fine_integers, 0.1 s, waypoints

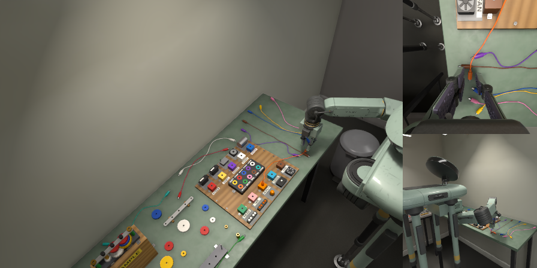R 512 -180 78, 0 0 -100, 100 -1 0, 24. Base. Camera 208 680 1129, 53 -42 -73, -72 -68 -14
51154,-18025,7753,-22342,-22039,18,2354,0,0,0

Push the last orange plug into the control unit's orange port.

51304,-19103,3949,-22277,-22104,59,2059,19,-24,2
